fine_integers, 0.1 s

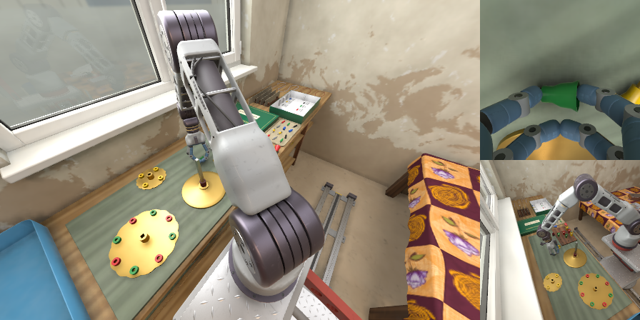R 763 -219 42, -29 16 -94, -53 -85 1, 33, tips 18 -25 146, 18 24 146, -18 6 141, -18 -7 141. Base. Head -53 45. Camera 252 125 623, 43 -56 -71, -80 -60 0
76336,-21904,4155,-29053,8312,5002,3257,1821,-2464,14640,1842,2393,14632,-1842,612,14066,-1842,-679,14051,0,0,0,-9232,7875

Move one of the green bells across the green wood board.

76340,-21901,3554,-29030,8294,4951,1786,1823,-764,14041,1842,-84,13734,-1842,249,13900,-1842,-376,13898,4,18,-1,-9232,7875
